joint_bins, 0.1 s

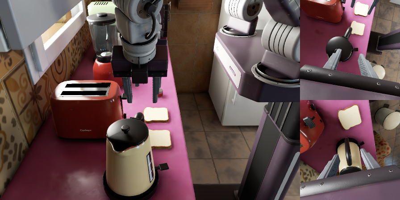R joints -26 37 100 36 35 -83, 431 94 268, 6 40 -91, -99 15 0, 62. L joints 27 35 82 19 74 56, 443 294 343, -1 -35 -94, -100 1 0, 50. Torso joints 861. Camera 423 791 660, 0 -84 -55, -100 0 0

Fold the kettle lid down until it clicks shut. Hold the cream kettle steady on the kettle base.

done
